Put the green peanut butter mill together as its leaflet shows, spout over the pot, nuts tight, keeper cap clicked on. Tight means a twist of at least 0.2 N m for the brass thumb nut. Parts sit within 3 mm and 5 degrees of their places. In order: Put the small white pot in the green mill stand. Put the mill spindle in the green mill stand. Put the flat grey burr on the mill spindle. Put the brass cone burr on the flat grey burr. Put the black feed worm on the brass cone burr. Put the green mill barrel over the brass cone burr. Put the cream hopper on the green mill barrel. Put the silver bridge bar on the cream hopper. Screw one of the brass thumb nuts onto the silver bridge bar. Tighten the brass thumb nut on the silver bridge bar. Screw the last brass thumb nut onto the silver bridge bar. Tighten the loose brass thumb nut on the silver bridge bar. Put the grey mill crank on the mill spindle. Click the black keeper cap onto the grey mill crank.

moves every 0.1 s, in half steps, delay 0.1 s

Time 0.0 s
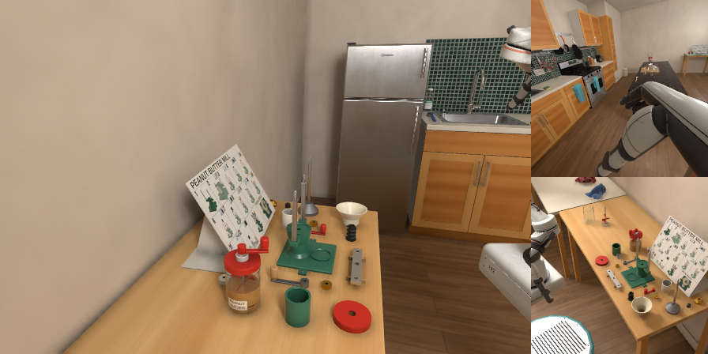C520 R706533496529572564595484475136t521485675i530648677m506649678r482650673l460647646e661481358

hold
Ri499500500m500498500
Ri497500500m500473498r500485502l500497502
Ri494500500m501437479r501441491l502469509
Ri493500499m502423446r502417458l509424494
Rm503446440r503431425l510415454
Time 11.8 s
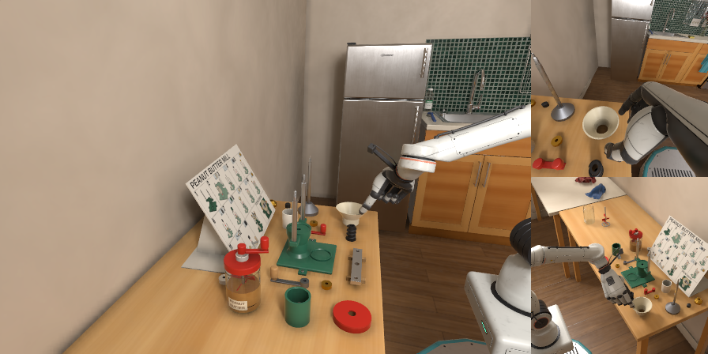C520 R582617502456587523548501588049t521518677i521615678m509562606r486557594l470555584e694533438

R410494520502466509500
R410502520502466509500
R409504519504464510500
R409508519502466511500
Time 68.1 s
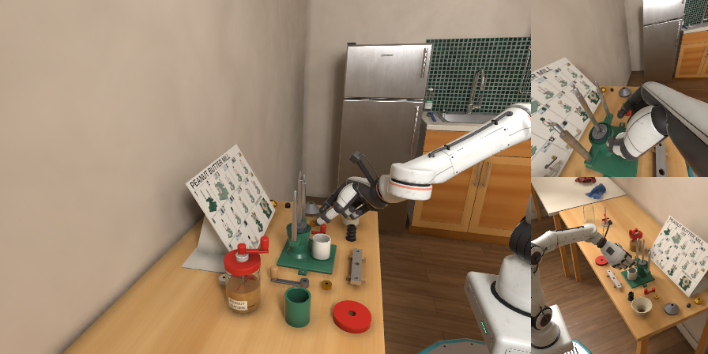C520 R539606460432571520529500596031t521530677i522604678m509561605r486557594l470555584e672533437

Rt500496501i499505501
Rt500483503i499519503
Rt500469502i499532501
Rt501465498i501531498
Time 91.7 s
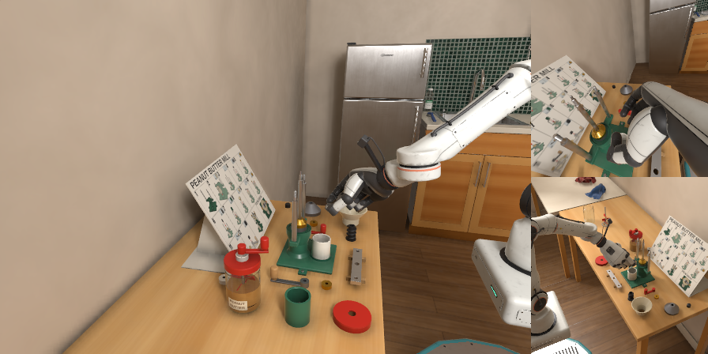C520 R543599461430571509523509597023t524535655i523598657m509562605r486557594l470556585e672503438

R523468498
R511486500
R503496500
hold
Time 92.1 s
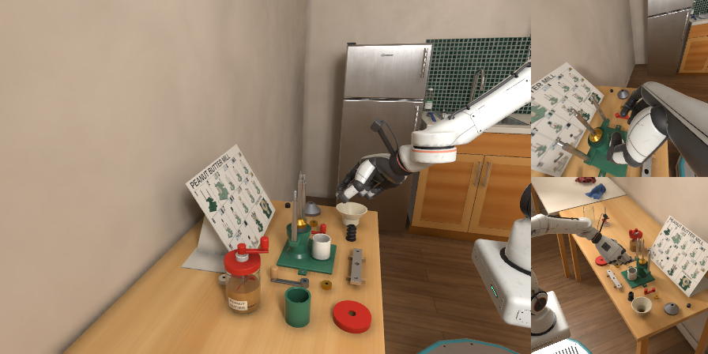C520 R548592460430571509523510597023t524535655i523598657m509562605r486557594l470556585e680502439

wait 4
R500498500
hold
hold
hold
Rt500498502i499503504
Rt500489513i497515515
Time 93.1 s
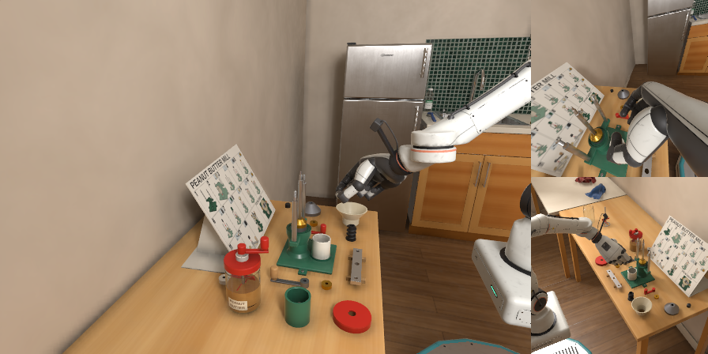C520 R547592460430571509523510597023t524535655i523598657m509562605r486557594l470556585e680502439

Rt500471521i497534520
Rt502458517i500537514
Rt499463506i501528504
Rt497479499
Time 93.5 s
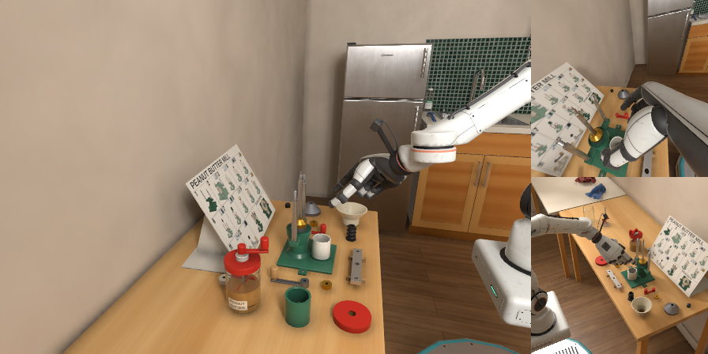C520 R547592460430571509523510597080t525498677i521638678m509562605r486557594l470556585e680502439

Rt497492498i500507498
hold
hold
R501500501
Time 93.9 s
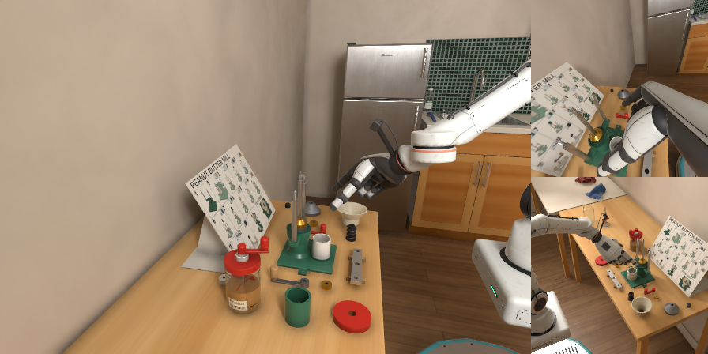C520 R547592460430571509523510597099t521485675i521648676m509562605r486557594l470556585e680502439

R501510501e499510499
R501524501e500524500
R501536501e500536500
R501544501e496540498
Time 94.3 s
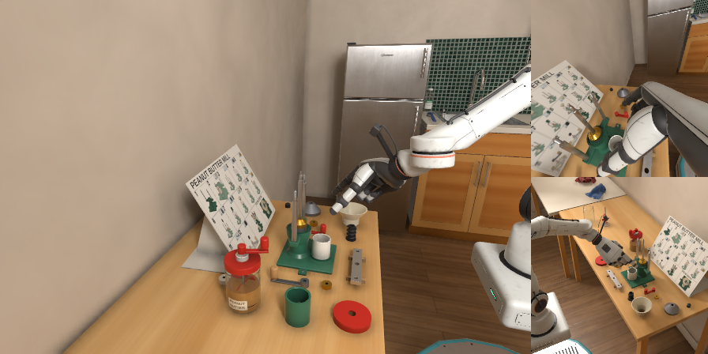C520 R548596460430571509523510597099t521484675i521648676m509562605r486557594l470556585e679505439

R501550501e493542498
R501544501e497540500
R501538501e500540500
R501536501e500540500
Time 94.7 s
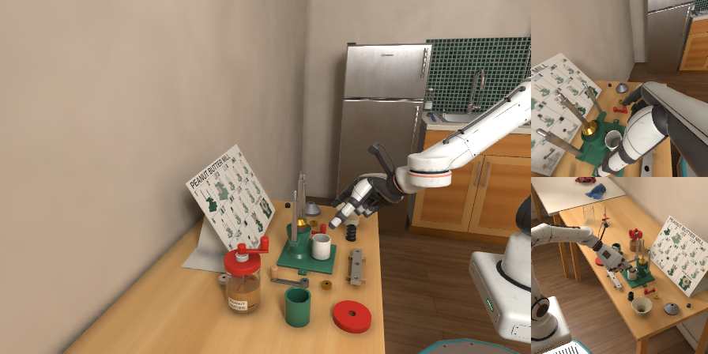C520 R547606460430571509523510597099t521484675i521648676m509562605r486557594l470556585e679513439

R501536501e500540500
R501538501e500540500
R500536500e500540500
R500538500e500542500
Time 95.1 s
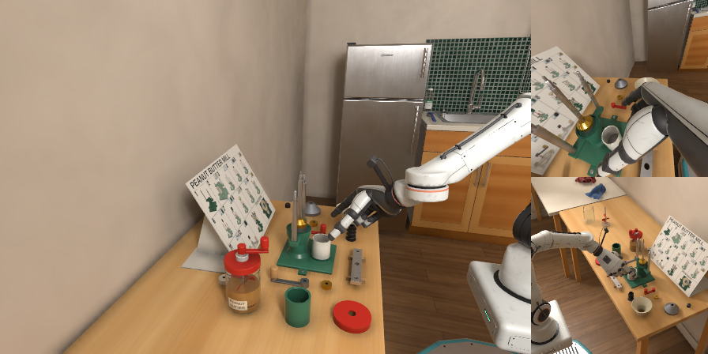C520 R547614460430571509523510597099t521484675i521648676m509562605r486557594l470556585e679522439

R501536501e503542500
R501528501e507540502
R503512500e504524502
hold
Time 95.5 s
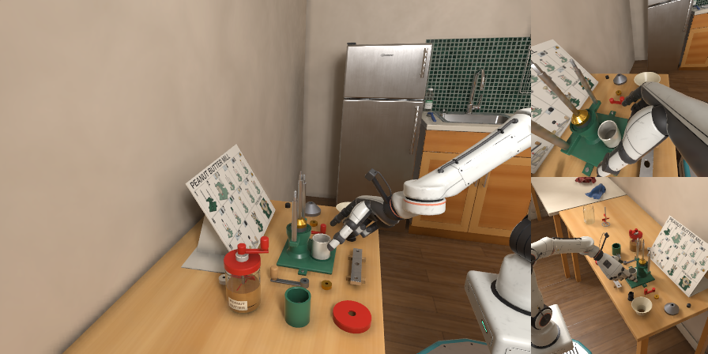C520 R547622460430571509523509597099t521484675i521648676m509562605r486557594l470556585e679531439

hold
hold
hold
hold
R514496509501506499500t500508501i500491502
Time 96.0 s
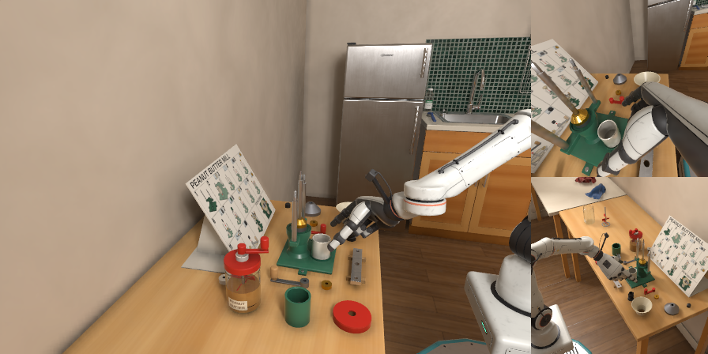C520 R548621460430571509523509597099t521484675i521648676m509562605r486557594l470556585e680532439

R525492518503512500500t500513501i500485502
R532492520503516500500t500516501i500483501
R533492521503518500500t500514500i500487500
R533494524504518499500t500514500i500488500
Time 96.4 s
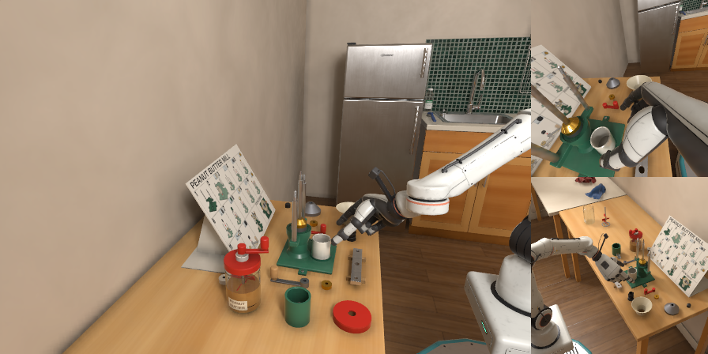C520 R553620463432571517532508595075t522500676i521631678m509562605r486557594l470556585e681532440

R533496524504518499500t500515500i500486500
R534498523504518499500t500514500i500487500
R534498523504518499500t500512500i500488500
R533500524503518497500t500510500i500488500
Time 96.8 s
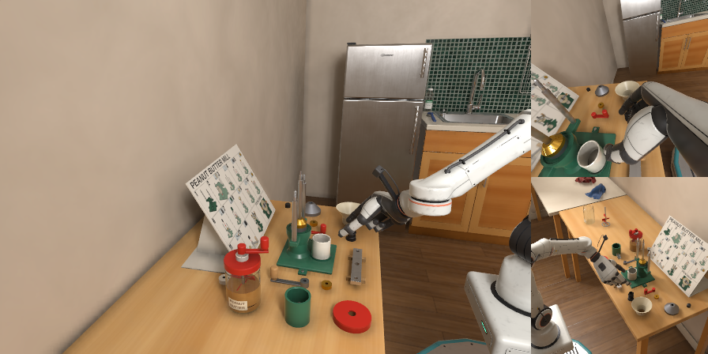C520 R561619469435571528544505590049t522518676i521614678m509562605r486557594l470556585e682532440

R532504525503518497500t500509500i500495500
R532506525504518499500t500502500i500495500
R533508524504518499500t500502500
R533508524504518499500t500498500i500501500
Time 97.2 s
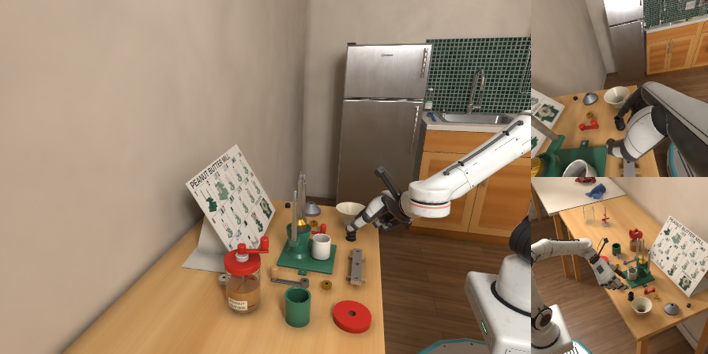C520 R568620474440571537555502584036t522526676i521605678m509562605r486557594l470556585e682532440

R532508525504518499500t500509499i501492499m500500499r500500499l500500499
R527508524501518499500t500502500i500499500m499500500r500500501l500499500
R523506519501514499500t500507499i500494499m500500499r500500499l500500499
R515502511501508499500t499499501i499503501m500500501r500500501l501500500
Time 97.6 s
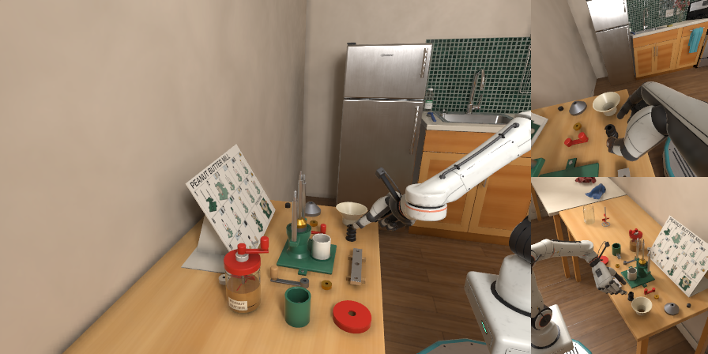C520 R574622480446570546565500576030t522530676i522602678m509562605r486557594l470555585e680532439

R507500505
R501500501l500500501
Rt500499500
hold
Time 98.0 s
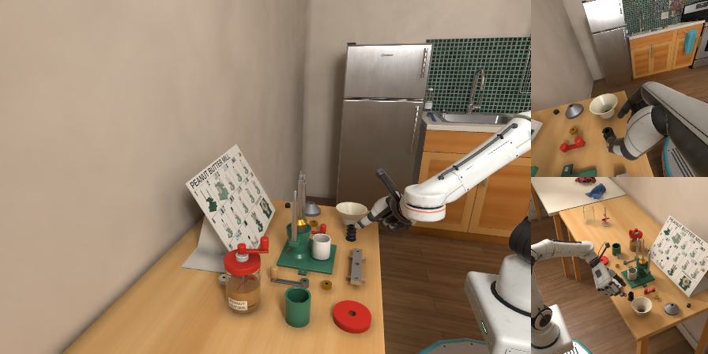C520 R576622481447570548567500575031t521530677i521604678m509561605r486557594l470555585e680532439

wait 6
R493512510
R482526516499500501500
R478536520
R478538520
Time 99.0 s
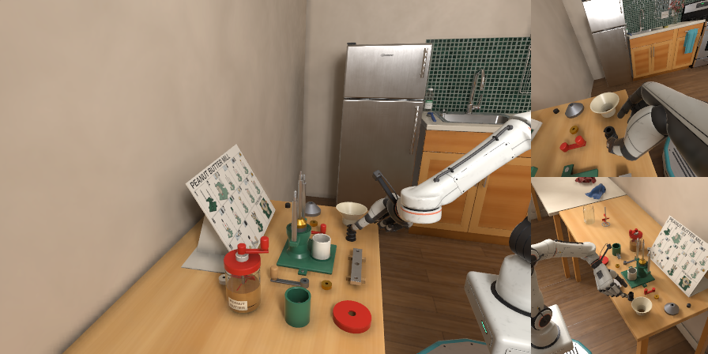C520 R574625482447571547567500575032t521529677i521604678m509561605r486557594l470555585e677532439

R482534519
R487524515
R494512508
hold
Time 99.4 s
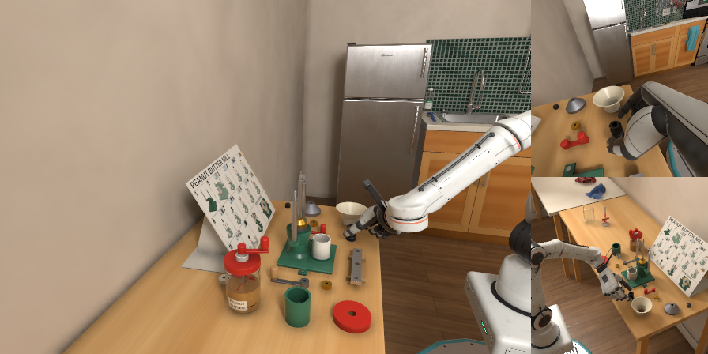C520 R569632487447570547567500574032t521529677i521604678m509561605r486557594l470555585e669533438

hold
hold
Rt500503500i500495500
Rt500506500i500493500
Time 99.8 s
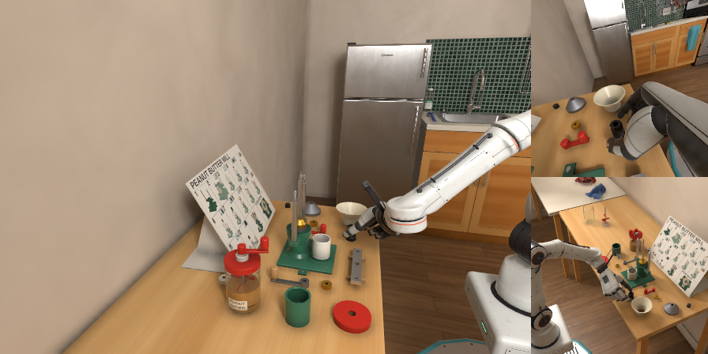C520 R569633487447570547567500575032t521529677i521604678m509561605r486557594l470555585e669533438

Ri500493500
Rt500505500i500493500
Rt500504500i500493500
Rt500504500i500493500
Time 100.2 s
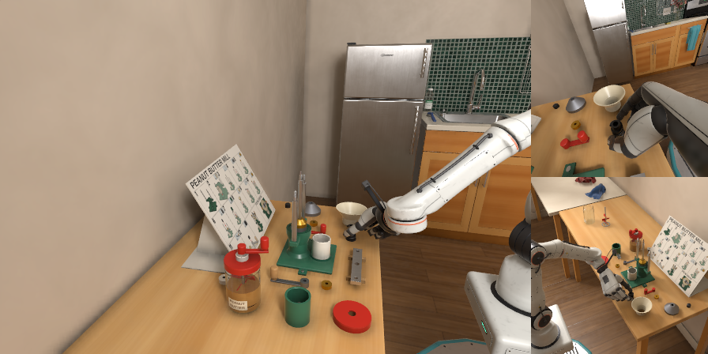C520 R569633487447570547567500575022t521535677i521597679m509561605r486557594l470555585e669533438

Rt500504500i500493500
Rt500505500i501493500
Rt500505500i501492500
Ri501494498r500500499l501500499
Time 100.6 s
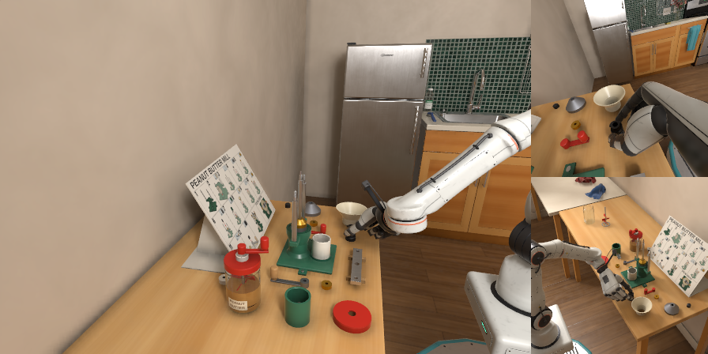C520 R569633487447570547567500575014t521539677i522589679m509562605r486557594l470555585e669533438

Rt501510497i502488496m500500497r500500496l501500497
Rt501517495i502483494m500499495l501500496
Rt502519494i503483494r500500496l501501496
Rt502520495i503481494m500500495r500500496l501501496
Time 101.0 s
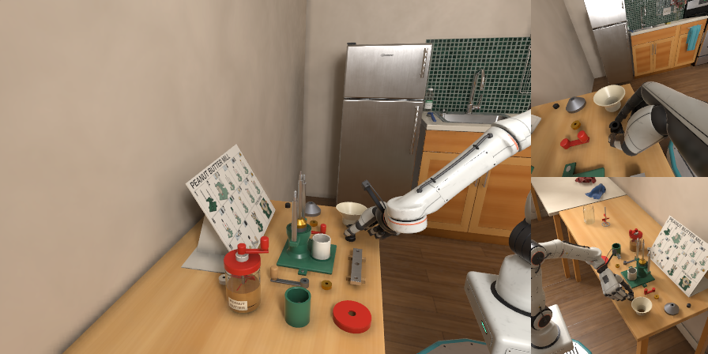C520 R569633487447570547567500575012t521540677i522586678m509562603r486557591l470556582e669533438

Rm500500495r500500496l501501496
Rt502519495r500501496
Rm500500496r499501496l500501497
R500496500m500500496r499501496l500500497
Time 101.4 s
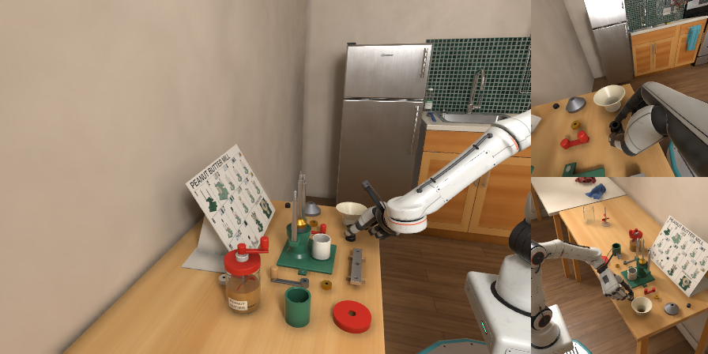C520 R569633487447570547567500575011t521541676i523586679m509561597r486557586l471557577e669533438

R500478500m500500496r499501496l500501497
R500454500t503518495m500500496r500501497l500501497
R493428495
R481412491m500502498r500502498l500501498
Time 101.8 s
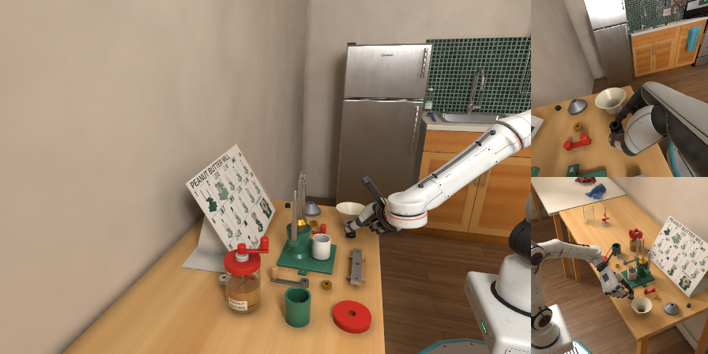C520 R569628487447571547567500575011t521541676i523586679m509561592r486558581l470558574e671533439

R471402486499498499500
R464402484499494499500m500502498r499502499
R457402483500492500500
R451406480501492501500
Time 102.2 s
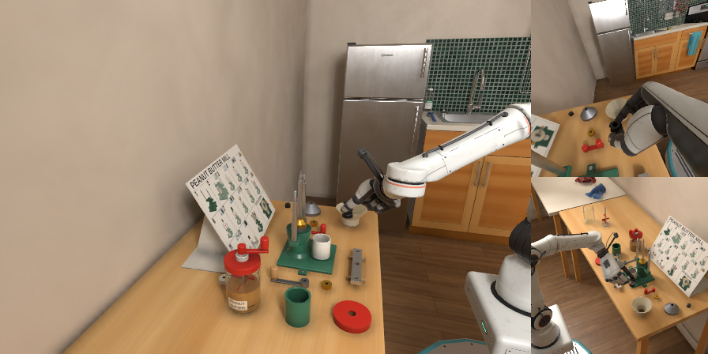C520 R563608483447572545565500576012t521541676i523586679m510564590r486560580l469559572e676532439

R447406478501490501500
R447408478501490501500
R447406478501490501500
R444408478501490501500
